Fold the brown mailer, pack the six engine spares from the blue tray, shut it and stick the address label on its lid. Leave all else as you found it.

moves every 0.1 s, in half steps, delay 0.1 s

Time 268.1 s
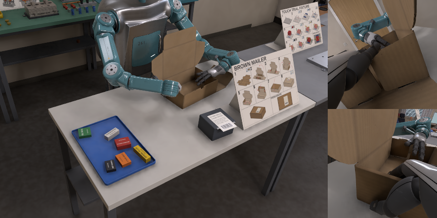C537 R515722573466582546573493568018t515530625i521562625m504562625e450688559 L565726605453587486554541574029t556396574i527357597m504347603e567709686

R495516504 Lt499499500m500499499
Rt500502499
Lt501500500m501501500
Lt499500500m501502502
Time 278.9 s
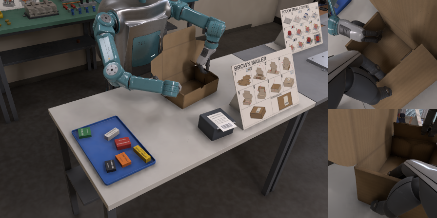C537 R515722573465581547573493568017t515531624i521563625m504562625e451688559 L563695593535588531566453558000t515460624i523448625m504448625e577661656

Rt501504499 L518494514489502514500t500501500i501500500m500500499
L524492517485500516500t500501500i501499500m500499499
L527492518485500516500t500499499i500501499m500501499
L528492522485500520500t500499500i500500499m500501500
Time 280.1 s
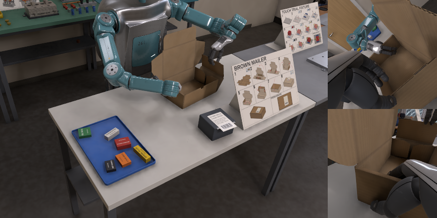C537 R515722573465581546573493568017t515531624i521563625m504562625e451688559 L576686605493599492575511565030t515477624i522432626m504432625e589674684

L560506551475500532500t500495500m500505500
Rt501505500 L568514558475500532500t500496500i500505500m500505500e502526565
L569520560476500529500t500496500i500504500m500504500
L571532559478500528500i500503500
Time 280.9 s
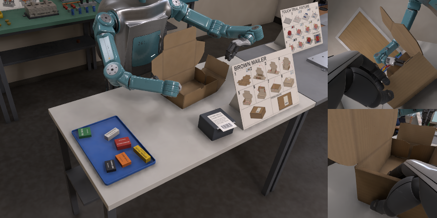C537 R515722573465581546573493568017t515531625i521563625m504562625e451688559 L598692624457582463562557554009t516465624i521442625m504441625e588683700

Rt501504498 Li500498500m500499500
L499504498499500498500i500499500
L484514499489492496500
L469528499479484499500
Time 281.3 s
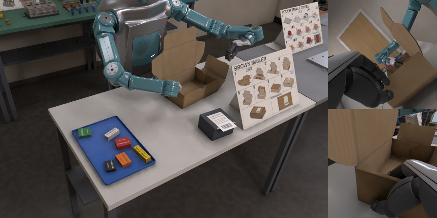C537 R515722573465581546573493568017t515531624i521563625m504562625e451688559 L597693624458582461562557554011t515466624i521441625m504440625e587685703

L468552502479486501500
L478574500483492506500
L482588495486498509500e470546512
L480588490489500510500e473542500
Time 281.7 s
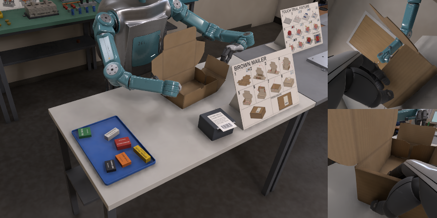C537 R515722573465581546573493568017t515531624i521563625m504562625e451688559 L591702624461576448557564551011t516466624i521440625m504440625e582694711

Rt500505499 L458562472493500508500e474538492
L439532456496500506500e475532490
L448506465496504511500
L469492482495508518500t500502500i500498500m500497501
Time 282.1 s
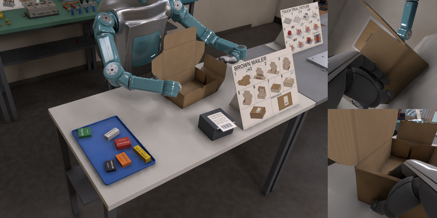C537 R515722573465581546573493568017t515531624i521563625m504562625e451688559 L581716618456570443553571546011t516466624i521440625m504440625e576703709

L482480486494512520500
L482472482496512520500t500503500i500497500m500495501
L480472476500512518500t500504500i500496500m500494500
L479474475501512515500t500502500i500497500
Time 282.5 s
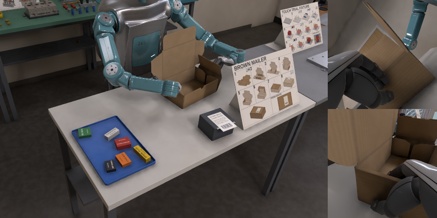C537 R515722573465581547573493568016t515531624i521563625m504562625e451688559 L576710614442560445545580540016t515469624i521438625m504438625e575704702

Rt501505500 L475476472505512506500t500504500i500496500m500492500
L475478470511512499500
L472484469515510495500t500505500i500494500m500492500
L469492468520510491500t500503500m500492502
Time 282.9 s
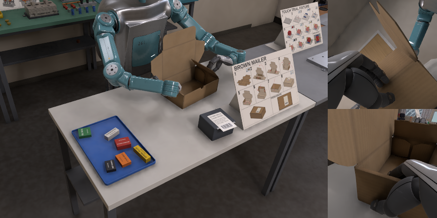C537 R515722573465581547573493568016t515531625i521563625m504562625e451688559 L571705610436560452545580539022t515472624i521437625m504434624e576702697

Rt500506498 L468502471524508484500t500504500i500488502m500488503
L471512476525506479500i500485502
Rt498512497m500503501 L473520482528508480500i501483503m500487505
Rt498515496 L476524487532510483500i501483503m500487505e515472475
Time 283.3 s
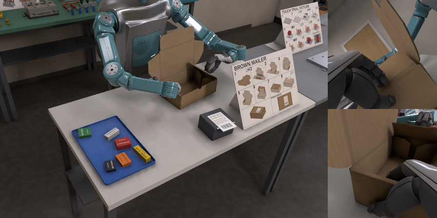C537 R514722573464580547574494567023t517524626i521563625m504561625e451688559 L568704606440572465554568549026t515477624i520438623m504434622e579698693

Rt498515496 L489520496529508486500i500500501
L496514502523508491500i500506499m500500501
Rt497516496 L494512501520508495500i500506499m500503500
R502512504t497516496 L496512500520506495500m500505500
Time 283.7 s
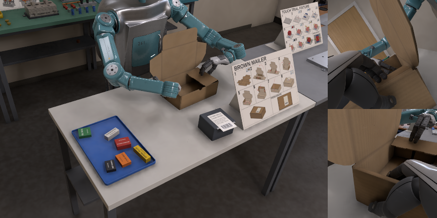C537 R514722573463580547573494568021t517527625i521563625m504563625e451688559 L564708606446583486565551557039t515478624i521427625m504420627e582692687

Rt497517496 L494514501519504493500i500502500m500506500
Rt497517495 L495514503519504493500i500502500m500507499
Rt497518495 L495514503520506495500i500502500m500507499
L494514501520506495500i500501500m500504499
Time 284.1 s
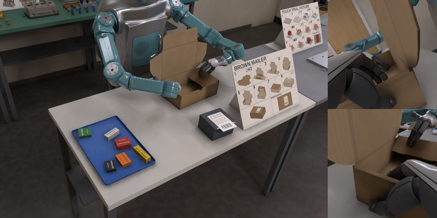C537 R514722573463580547573494568020t516528625i521563625m504563625e451688559 L563710607449586498568541561036t515478624i521429625m504425627e582690684

Rt497518495m500499501 L488518503525504492500t501494499i500503500m500503499
Rt497518494 L486522507532504489500t501493499
L485526510537504489500i500503499m500503499
Rt496519494 L486524507534504493500t500494499i500503499m500504499
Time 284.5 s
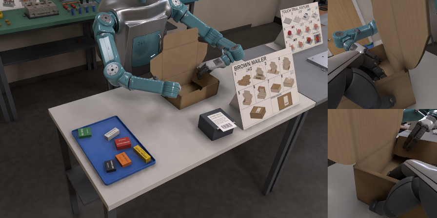C537 R514722573463580547573494568020t516528625i521563625m504563626e451688559 L560714609456587520573522565030t515475624i521432625m504427626e582687678

L491516504521502497500t500496500
Rt496520494 L496506502t500498500i500500501m500502500
Lt500499500m500500501
Rm500499500 Lt501500500i500498500
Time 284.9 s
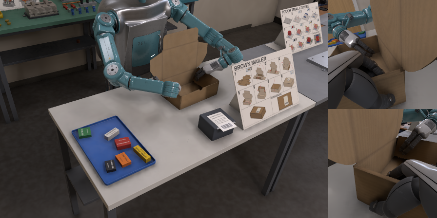C537 R514722573463580547573494568019t516528625i521563625m504563626e451688559 L559716610458585532574512566027t515474624i521433625m504430625e581687676

Rt496521493 Lt501501500
hold
L500504500503500501500t501498499
L495508504513502505500t501492499i500503500m500502499
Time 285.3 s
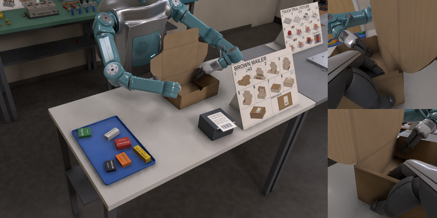C537 R514722573462580547573494568018t515530625i521563625m504562625e452688559 L559717610458585531574512566032t515476624i521431625m504428626e581687676

Rt497520493 L491514509523502507500t502485497i500507499m500505499
L495516509519502507500t502482496i499510498m500506498
L502514508t503482495i499509498m500507498
Rt496521493 L503512505t502482495i499509497m500507498
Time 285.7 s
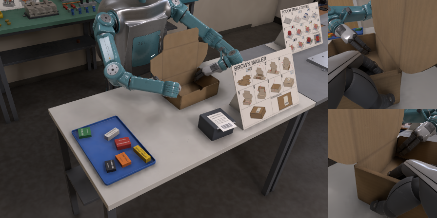C537 R514722573462580547573495568018t515530625i521563625m504562625e452688559 L558718612455579541574507566025t515472623i521435624m504430625e580687673

L503510505503500501500t502483495i500510497m500507498
Rm499500500 L503508505i500511496m501507498
L503508505t501484495i500512496m501508498
L503506505t501484495i500513496
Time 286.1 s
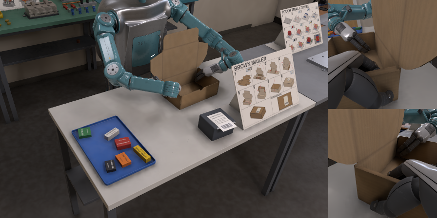C537 R514722573462580546573495569018t515530625i521563625m504563625e452688559 L559719613455579542574507566018t516467622i521436624m504432625e580687673

Rt497521493 L503506505t501484495i500514496m500508498
Lt501483494i499515495m500509497
Lt501482494i499517494m500510497
Lt501481493i499517494
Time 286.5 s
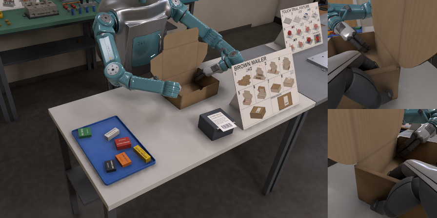C537 R514722573462580546572495569018t515530625i521563625m504563625e452688559 L559719613455579542575507566015t516465622i521437624m504433625e580687674

L501510502t501480493i499518494m501510497
L501514502
L500516500
L498518501
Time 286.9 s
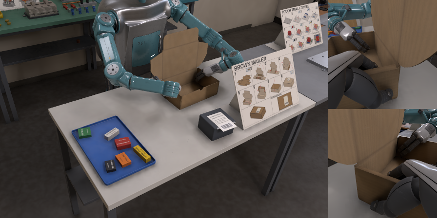C537 R514722573462580546572495569018t515530625i521563625m504563625e452688559 L559719614455579542575507566011t517464622i520439624m504436625e580687673

Lt499480492i500516493m500506498
hold
Lt501479491i500514494m500506497
hold
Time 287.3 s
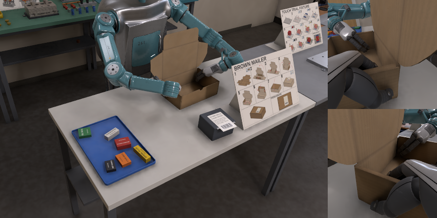C537 R514722573462580546572495569018t515530625i521563625m504563625e452688559 L559719614456579542575507566010t517464622i520440624m504438625e580687674

Rm501500500
L498520501
L497526499
L497530499
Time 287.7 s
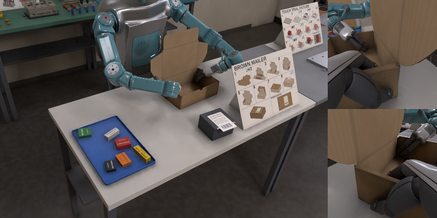C537 R514722573462580546572495569018t515530625i521563625m505563625e452688559 L559719614456579542575507565010t518464622i520440624m504438624e580687673

Rt498521493m499500500 L497534499
L496538500
L496540500
L496540500i500510496
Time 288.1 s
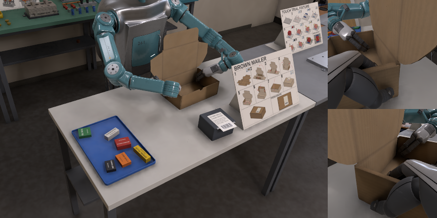C537 R514722573461580546572495569017t515530625i521563625m504563625e452688559 L559720613457580541576507565007t520464622i521443623m504441623e580687673

hold
hold
hold
Lt497485495i499504499m500498501
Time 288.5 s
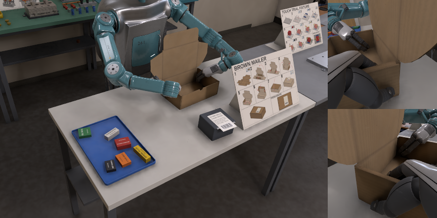C537 R514722573461580546572495569017t515530625i521563625m504563625e452688559 L560720613459582540576507564005t521464622i521445622m504443622e580687673

Lt496490497i499501500m500497502
L495538503t496493499i500498501m500496502
L495538504t496495499i500497501m500496501
L497538504t496495499i500496501m500497501
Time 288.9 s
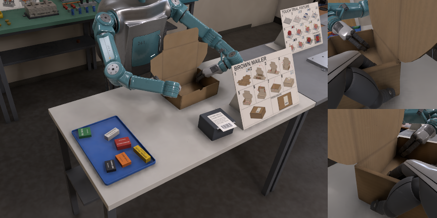C537 R514722573461580546572495569017t515530625i521563625m504563625e452688559 L559721613459582540576507565009t520466623i520445623m504440623e580687674

L497538504t497496499i500496501
L498538505t497496499m500498501
L499538507t497496499
Rm501500500 Lt497496499i500498500
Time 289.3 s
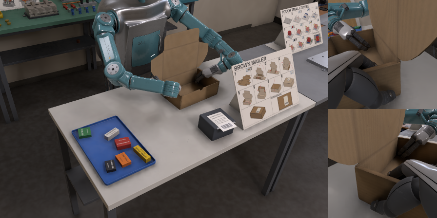C537 R514722573461580546572495569017t515531625i521563625m504563625e452688559 L559722612459583538576508565016t519469624i521440624m504437625e580688674

Lt497496499
Lt497497499
Rt499520493
Rm499500500 Li500500501
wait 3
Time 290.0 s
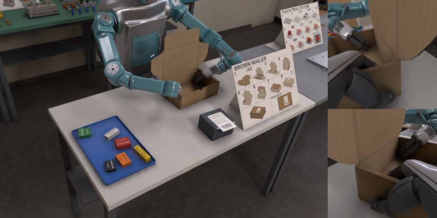C537 R514722574461580546572495569017t515531625i521563625m504563625e452688559 L559722612458583537575508565018t517470624i521438625m504436625e580688674

Rt499519493
hold
L497532508t499491498i500503499m500501500
L497528508t500485495i500507497m500503498
L496524506
L496520506t500484496i500505499m500504499
L497520504t501483495i500503499
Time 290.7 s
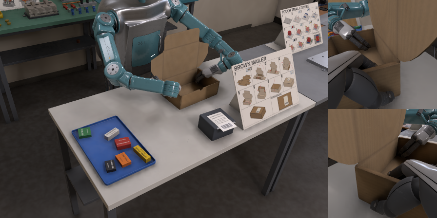C537 R514722574462580546572495569017t515531625i521563625m504563625e452688559 L559722613458582539575507565011t515468624i521445622m504440623e580688674

L497520504
Lt500501501i500491503m500497502
Rt498519493m500500501 Li501489504
Rt498517494i500501500m500502501 Lt500502501i500490503m500495502
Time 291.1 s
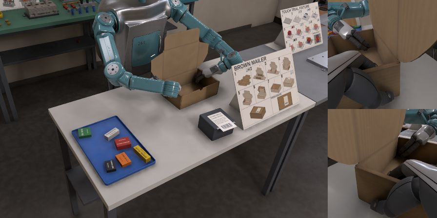C537 R514722574462580546572495569017t515531625i521563625m504563625e452688559 L559721613458581540575507565014t515470625i521442624m504439624e580688674

R504508498t498511495i500507500m500508501 L500516504t501507500i500491501m500492501
R503502496t498507495i500508500m500511500 L503510505t501509499i500493500m500491500
R502496495t498506496m500511500 L504506505t501507499
R499490494t499504497m500504500 L505500506t500502500
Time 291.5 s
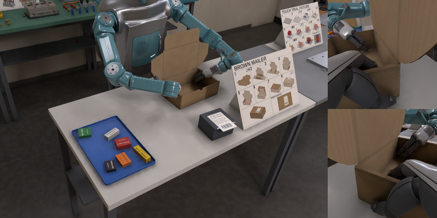C537 R514722573461580547573495569026t514531622i521570625m504572625e452688559 L559721613457580541575507566033t515478624i521430626m504430625e580688674

R500464491499506494500t500502499m500499500e482486486 L507474501499498498500e512484507
R501436488489506485500t500499500e469474477 L511442495489498492500e521472516
R499420489484506481500t501492503e466468476 L510422493480498485500e523468520
R499420489482504477500t502491503m500499500 L509420496474496483500e523470525
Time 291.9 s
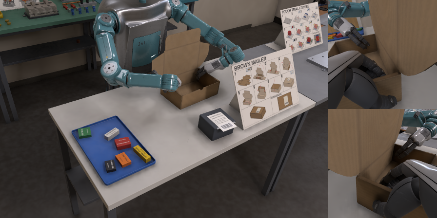C537 R514712571468584543574494567024t513532621i521571625m504572625e448685556 L561713612460584536575507566034t515478625i521430626m504429625e582685676

R501424488479504475500t502492502 L510424497474496483500
R499428489479504475500t501496501 L511430499474498483500
R498452492487502482500 L508452498481498489500
R499482498
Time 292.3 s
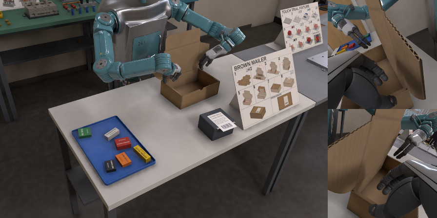C537 R514696568487595530575490566033t515523624i521571625m504571625e441678552 L563696611472594517574510566034t515478625i521430626m504429625e587678682

R502500499 L502500499498500501500
hold
hold
hold
hold
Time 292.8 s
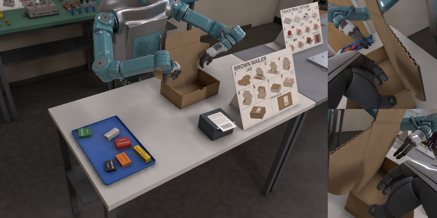C537 R515696568487595530574489566033t515523624i521571625m504571625e441678552 L564696611472594516574511566034t515478625i521430626m504429625e587678682

R498504501 L499502503
hold
hold
hold
R467496469t500498500i500502500m500502500 L530496530493490495500t500501500i500498500m500499500
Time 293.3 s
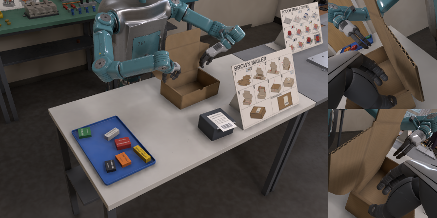C537 R514696568487594530574489566033t515523624i521571625m504571625e440678552 L563696611472594516574511566034t515478625i521430626m504429625e587678682

R435490443 L558490561486478489500
R420488439497504499500m500501500 L569486575484474485500
R416492449496508500500t500498500i500502500m500502500 L569488574484474485500
R413496466496514500500t500492500i500507500m500507500 L568488572483474488500e502480615
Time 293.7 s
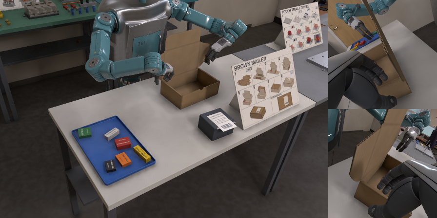C537 R501694558488595529576490564037t515521624i521573625m504573625e427676550 L575694623478598503565512575036t515479625i521428626m504428625e591677704

R409500486493522499500t500490500i500510500m500510500 L568488572483474488500
R403500502488528499500 L569488574485474487500
R400502508488532499500e352456538 L563490567485476487500
R399502511488532499500 L540494543491486491500
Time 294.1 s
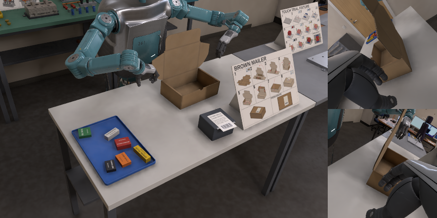C537 R484694555493597525584492553054t515513624i521582625m504582626e407674553 L589692636487599489552516584036t515479625i521428626m504428625e589673723

R399502511488532499500
R400502504488530499500 L502500499500498500500
R399500497489528501500e406344600
R397498489489526501500
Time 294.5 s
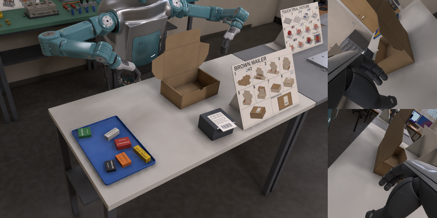C537 R459694556499599516595496530057t515511624i521583625m504583625e373643573 L594691641492598484546518587036t515479625i521428626m504428625e587670731

R397496480491524500500
R396496477492524502500
R395498479493524503500
R397498480491524504500
